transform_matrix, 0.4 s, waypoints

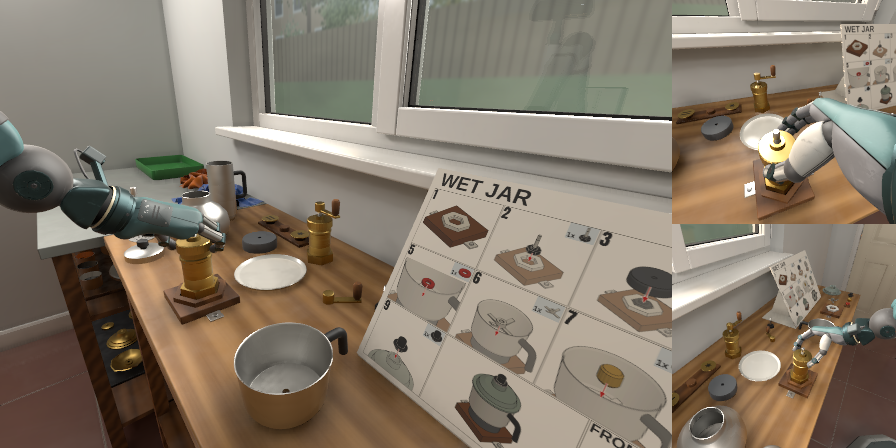R 561 70 908, 39 52 -76, 80 -60 0, 54, tips 13 11 124, 24 81 125, 7 81 125. Base. Camera 398 -480 1152, 62 70 -36, 75 -66 2
matrix: 0.457 0.798 0.393 0.561 0.604 -0.603 0.521 0.070 0.653 -0.001 -0.757 0.908; gripper: 0.054; thumb: 0.013 0.011 0.124; index: 0.024 0.081 0.125; middle: 0.007 0.081 0.125
base: 0.000 0.000 0.000

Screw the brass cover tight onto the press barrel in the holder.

matrix: 0.456 0.776 0.435 0.560 0.556 -0.630 0.541 0.070 0.695 -0.005 -0.719 0.908; gripper: 0.063; thumb: 0.014 0.007 0.124; index: 0.024 0.086 0.125; middle: 0.007 0.086 0.125
